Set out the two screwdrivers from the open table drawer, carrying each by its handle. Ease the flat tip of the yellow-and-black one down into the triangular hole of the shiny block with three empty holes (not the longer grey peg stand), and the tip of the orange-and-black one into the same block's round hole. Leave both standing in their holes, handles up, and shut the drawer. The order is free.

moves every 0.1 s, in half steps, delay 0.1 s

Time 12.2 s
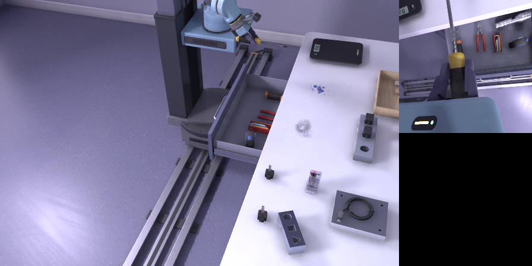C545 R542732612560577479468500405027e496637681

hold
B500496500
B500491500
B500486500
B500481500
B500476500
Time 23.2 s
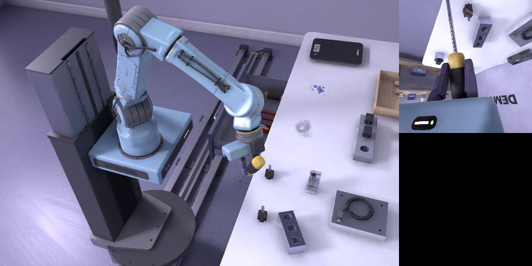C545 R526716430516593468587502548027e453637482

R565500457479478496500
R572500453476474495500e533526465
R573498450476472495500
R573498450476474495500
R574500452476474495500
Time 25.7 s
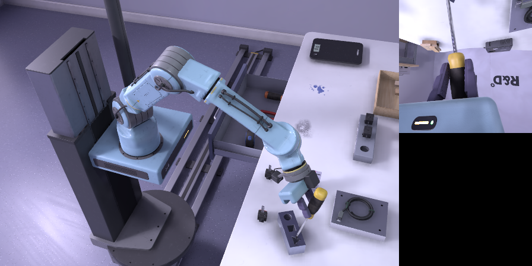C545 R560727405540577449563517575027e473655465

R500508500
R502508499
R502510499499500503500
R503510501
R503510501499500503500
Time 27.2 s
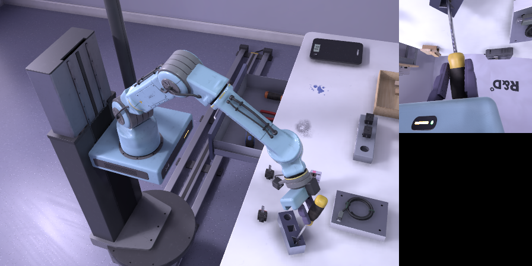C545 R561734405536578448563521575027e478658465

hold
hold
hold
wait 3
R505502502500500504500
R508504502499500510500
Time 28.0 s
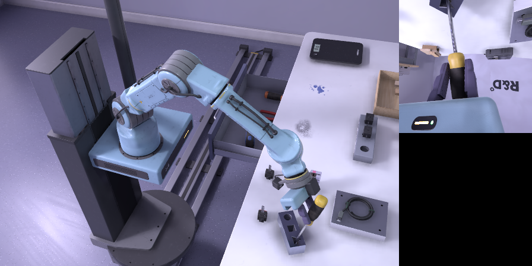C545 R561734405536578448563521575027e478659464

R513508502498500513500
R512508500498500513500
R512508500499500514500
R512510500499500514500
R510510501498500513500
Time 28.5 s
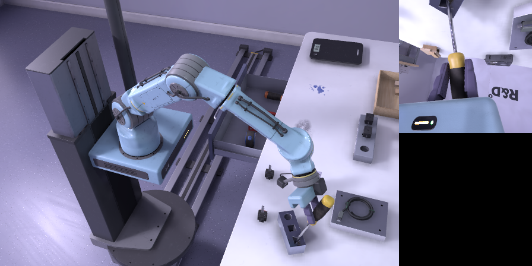C545 R564736406526581447559530575027e484663465

R508510502497500511500
R504510500
hold
R497508499501500502500
hold
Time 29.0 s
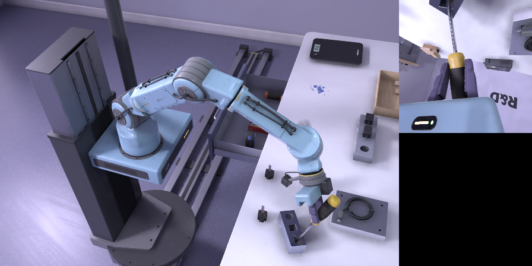C545 R566736406521582446557535574027e487665466

hold
R499508498501500502510
R500508500501500502524
R501508502
R503502505
R505500509
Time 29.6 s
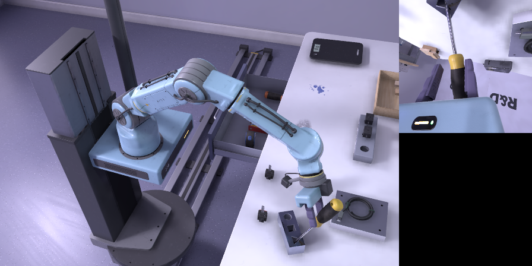C545 R566737406520582447557534575049e487665465

R505496513
R498478522
R491462530
R487444539
R487442539
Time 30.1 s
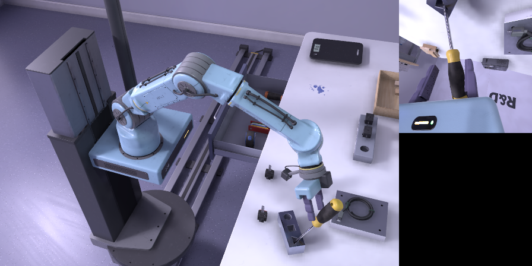C545 R565732412520582446557535574051e485659471

R491462525
hold
R500502500
R500500500
hold
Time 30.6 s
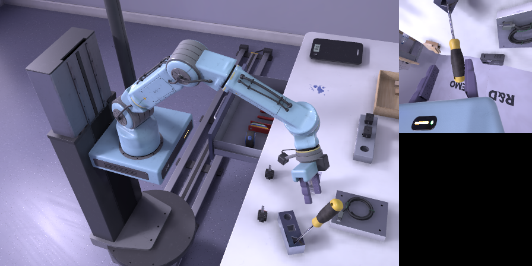C545 R564725417520582446557535575051e483656473

hold
R510502513500494500500
R520506532498484501505
R532508553498474501500
R539508565498468501505
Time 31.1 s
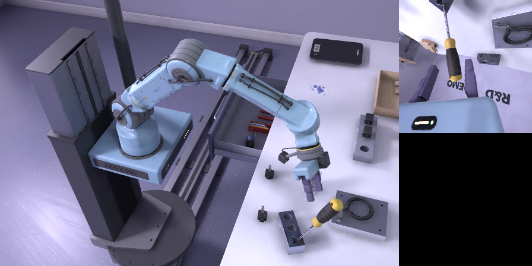C545 R567726421524582448551535579057e483656475

R541510573498464501500e503496510
R542512575497462499500e502498508
R536512574497462499500e505498509
R537510578496464500500e506498510
R535510579496464500500e507500512
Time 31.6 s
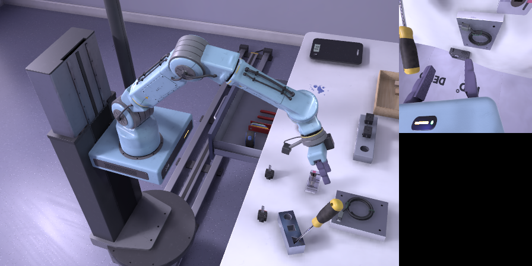C545 R577729439539581456524537590058e484655477

R533512580497464499503
R532510578496464500500
R528508578495464498500
R525506582495464498500
R522504581495464498500
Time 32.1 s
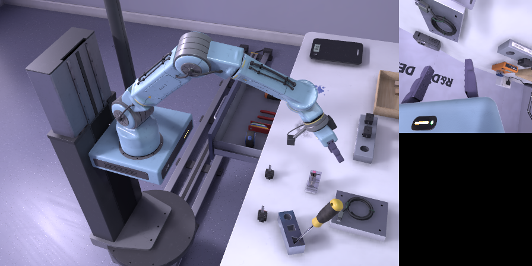C545 R587731464553579469489543590061e487655482

R522504584493464499500
R519502583493464499500
R517500584493464499500
R514500584492464498500e508502510
R511500585490464499500
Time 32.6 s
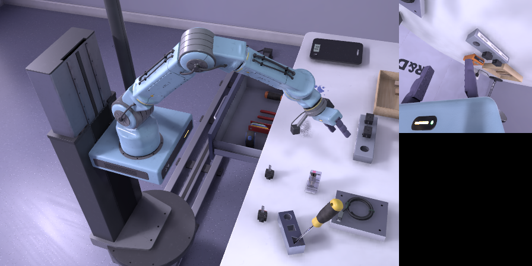C545 R592732487562577484460549577061e489655486

R508498585488464500500
R508500587488464500500
R504500585488466500500
R502500586486466499500
R499500585486468499500
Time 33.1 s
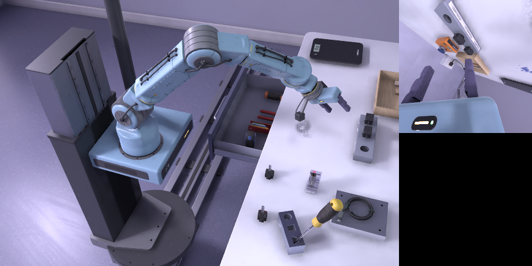C545 R594732510566575496438557554061e492655492

R498500586485468502500
R494500584484468500500
R492500585482468501500e511504524
R489500584480468502500
R488500578480470502500
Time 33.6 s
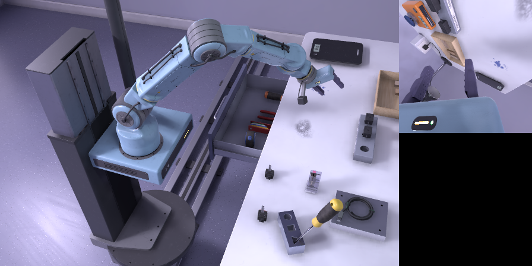C545 R593732534565576504425563522061e496656500

R484500582480468502500
R482500579479470500500
R482502574478472501500
R479502573476472502500
R478504572476472502500
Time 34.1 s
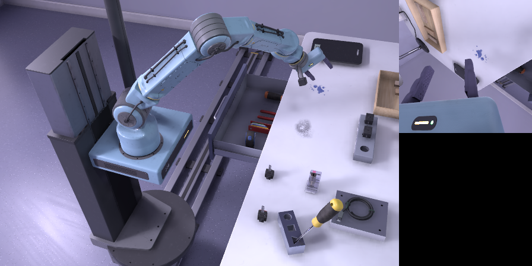C545 R588732556562578506423562487061e498657511

R476508568474474503500
R473512567474474503500
R472518564474476503500
R468522561471476502500
R467524560471476502500
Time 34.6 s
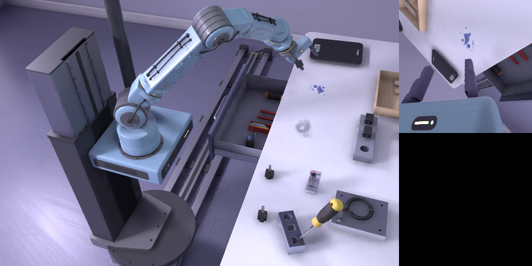C545 R582735573559581502428554457061e499658521

R468526557471478502500e507514549
R468528554471478502500
R468530554471478502500
R467526555471478502500
R466528558470478503500
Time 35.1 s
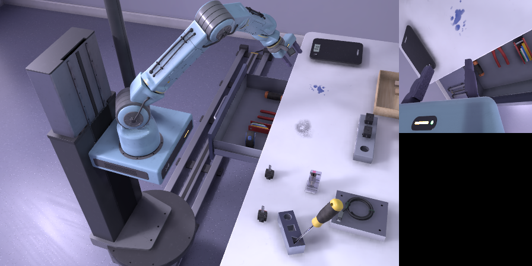C545 R573742588558581492439537430061e500661536

R468528554471478502500
R468532554470478500500
R468548554471478502500
R474566551471478502500
R483584539478482501500
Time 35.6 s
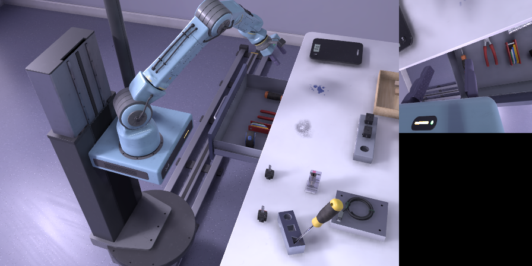C545 R564752604559579482456513411061e500668553

R491598528485488502500e520568548
R500606512491494500500e527572536
R505604504496496500500
R505584502
R503556498
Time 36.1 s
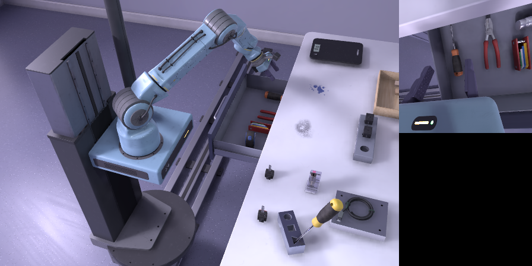C545 R563780611560577477465499406061e506689567

R503530496
hold
hold
hold
R509516500
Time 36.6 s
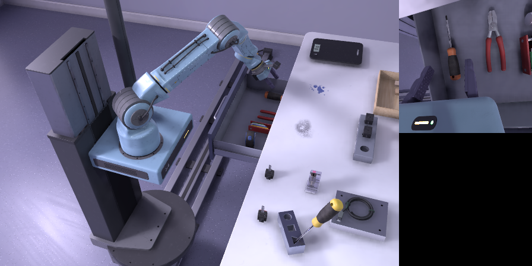C545 R563786610560577478465500406061e507692568

R518534499500500500497
R525552500
R529560502
R528564501500502500500
R521556500e515558503
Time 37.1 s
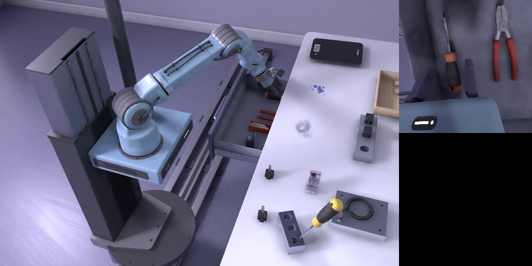C545 R569798610560577477465500406058e509702570

R513548502
R507542501
R504536503
R505530502
R503518501
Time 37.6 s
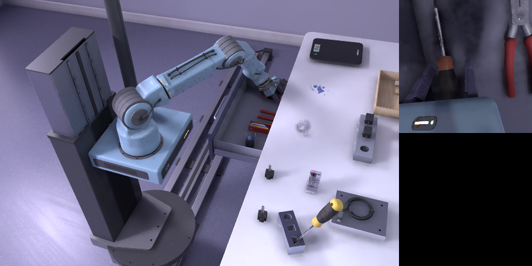C545 R573811610560577477464500407058e512716572

hold
hold
R500500500500498500491
hold
hold
hold
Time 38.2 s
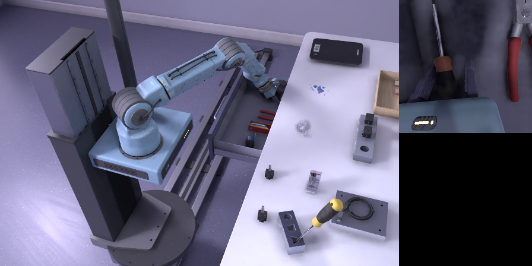C545 R573812611560577477465500406049e512716572

R500500500500500500491
R498500501500494500500
R496500500500486500488
R497500499500482500500
R498500501500482500500
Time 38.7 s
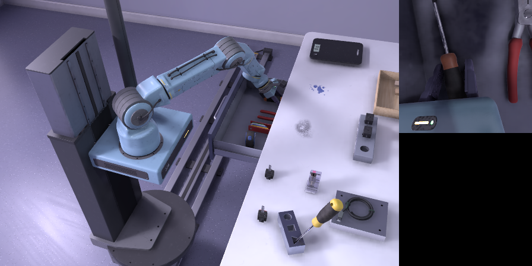C545 R572812611561577480470500405034e512715571

hold
R500500500500496500500
hold
R499500498500500500468
hold
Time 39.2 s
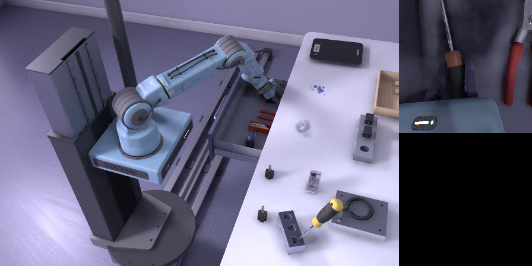C545 R572812611563577486478500402032e512713570

R500500500
hold
hold
hold
hold
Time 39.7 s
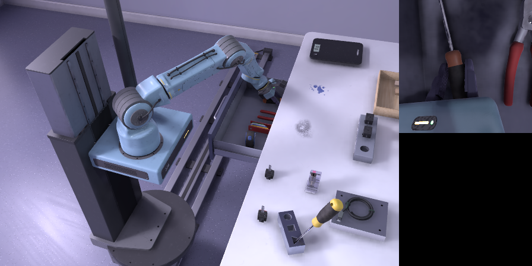C545 R572812611563577486478500402030e512713570

hold
R498478501
R493454504
R470432512
R444426522501500502500e478428501
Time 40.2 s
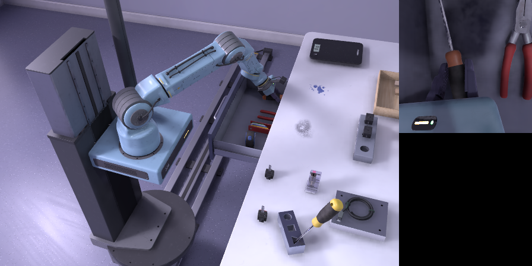C545 R569803612563577486478500402030e511705570

R434420525
R436416524501500506500
R440408524502500512500
R452402520503502514500
R467400514502502512500e479432471
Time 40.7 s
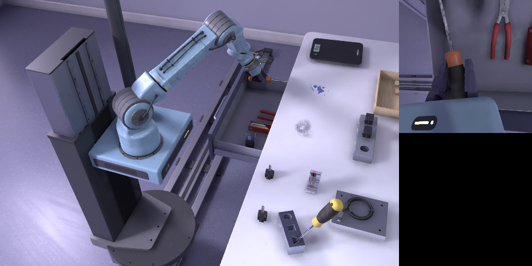C545 R553779618557581488478500402030e503684567

R478394510e476436470
R489390504500500500500
R497392502500500496500
R504390491502504495500
R510398476507508496500
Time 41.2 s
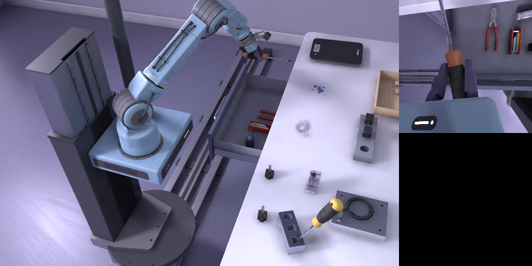C545 R550749618557581488477501403030e494666560

R522418453515514498500
R534436430522520499500
R541452418525524500500e500462418
R538458420528524501500e501468419
R539458419528524501500e494470423
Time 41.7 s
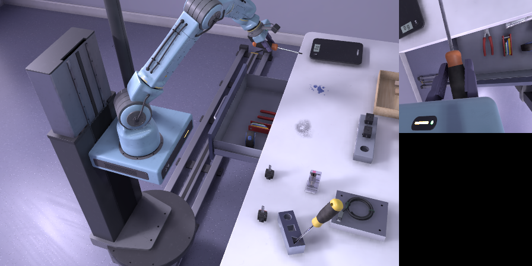C545 R558732600556583494460521411030e492654541

R541458418528526501500e490474425
R541458418528526501500
R539458419528524501500
R538458417528524501500
R540460416527526499500
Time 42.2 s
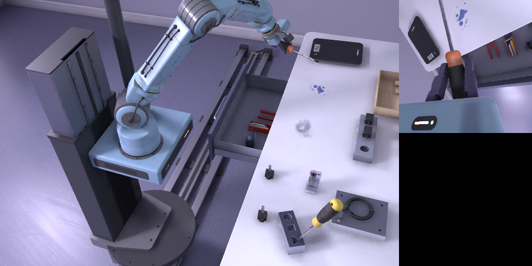C545 R569721578555583504441542431030e488648521

R537466411525526500500
R532470409524526498500
R527478405523528496500
R522486401521530497500
R518492396519532496500
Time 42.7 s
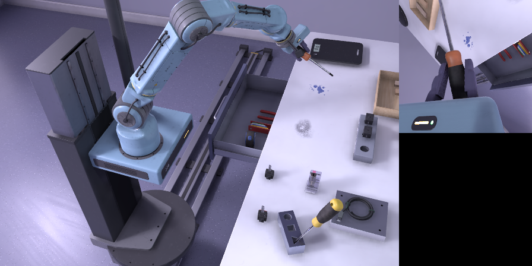C545 R576714555558581508429555457030e484646509

R514496394518532495500
R508500395516532496500
R504500392514532497500
R499500391514534497500e478494464
R497500392514534497500e477494467
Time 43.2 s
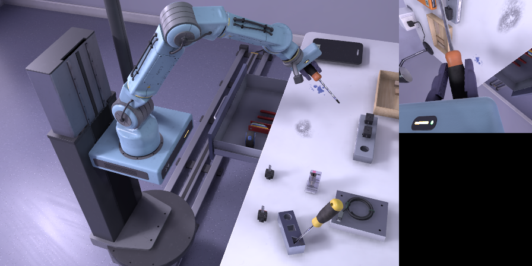C545 R579713522563578501422563493030e476642496

R492500392512534498500
R486498393511534499500
R481498392512534500500
R478500391512536500500
R474500396512536500500
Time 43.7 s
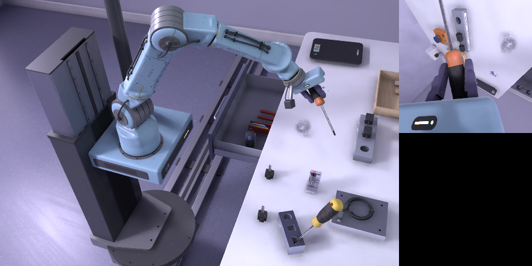C545 R575713492562578489426562526030e469641490

R470500400512534500500
R464500399513534502500
R462502402511534503500
R459500406512534505500
R456500408514534504500
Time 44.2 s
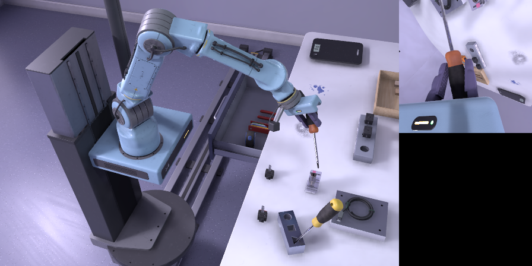C545 R565714465555581479439556556030e463640484

R452502410515534503500
R448502415516532505500
R448502419516530505500e473506464
R445504421518532504500e473506464
R443506426521532504500e475506471
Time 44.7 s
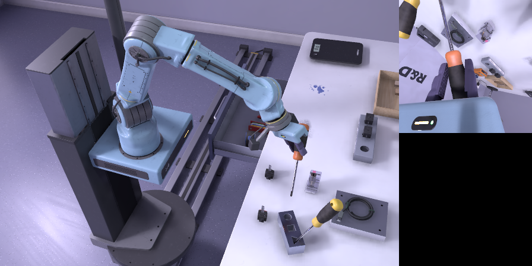C545 R550715441545586477459543580030e455640476

R443506431521530504500
R441506432521528504500
R440504437521528504500
R439504440522528502500
R437504444523528501500
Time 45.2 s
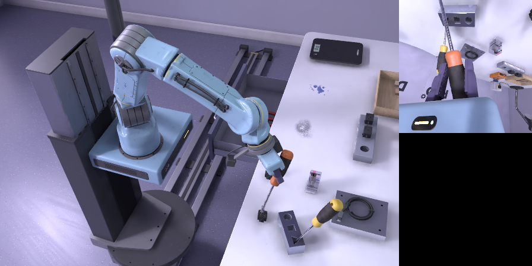C545 R534716424537592484483523596030e448642469

R437502448524528502500
R438498450526526502500
R439498452525526500500
R440500453525526500500
R453498465519520501500
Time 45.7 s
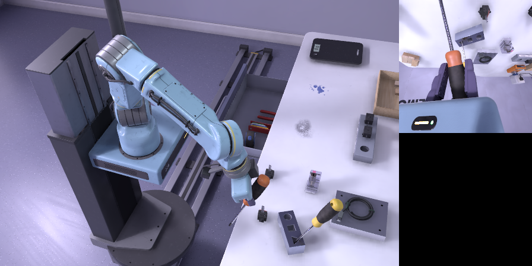C545 R517716410535594498508499600030e440645462

R466500476513512499500
R482500487507506501500
hold
hold
hold
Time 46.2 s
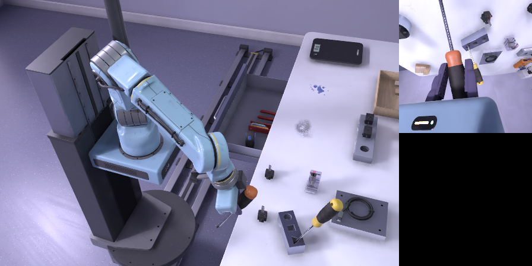C545 R512716407534594502514493599030e438646460

R513500511497498495500
R530500525493496488500
R547502540489494481500
R560502549486492476500
R566502557485490474500
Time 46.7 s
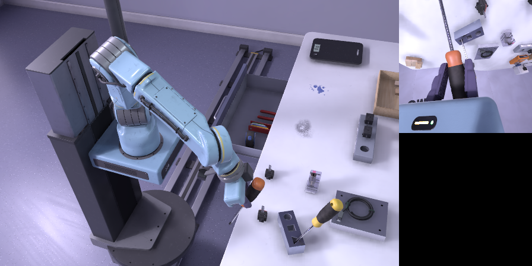C545 R520717413544590498509498600030e438644462

R568500561484488472500
R567502559484488472500
R569504558484490472500
R566514548489490476500
R562524537492492482500
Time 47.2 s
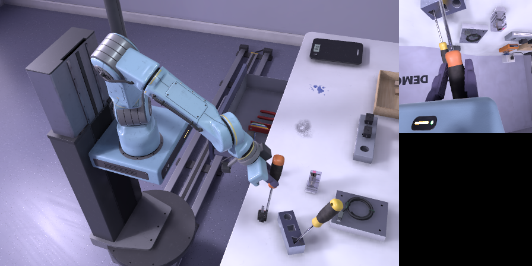C545 R539718429566575492500511599030e438643464

R547530515496496489500
R533530507
R513520499502500499500
R504506500
hold
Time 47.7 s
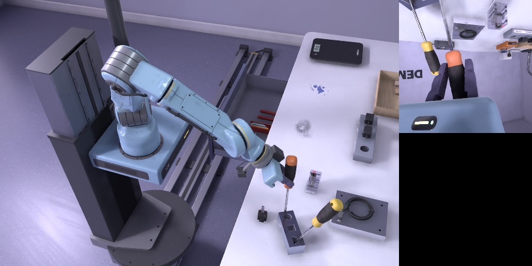C545 R548724432571570493498513599030e444648458

hold
hold
R502502499
R504506500
R506508499
R504508500
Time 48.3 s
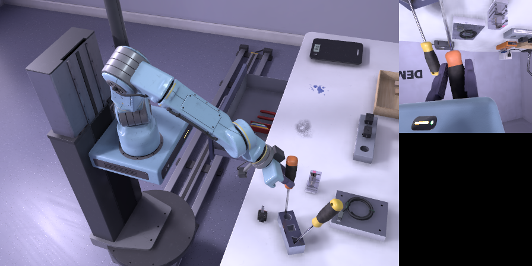C545 R549725432571570493497513599030e446649457

R502508499
R500508500
R500508500
R500508500
R500508500
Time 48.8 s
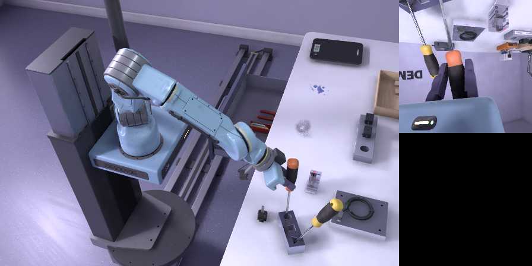C545 R549727431571570493498513599030e446650456

R500508500
R501508502497500499500
R501510502
R499510503497500499500
R498512501497500502500
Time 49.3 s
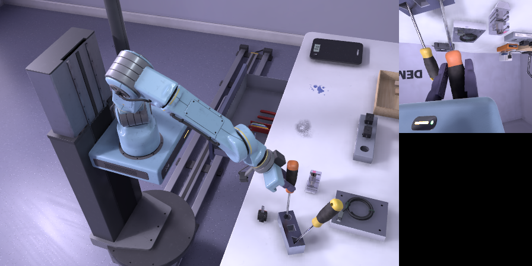C545 R549730432571570492498514599030e447651456

R501510502497500502500
R501510502496500500500
R499510503496500500500
R499510503
R500510500
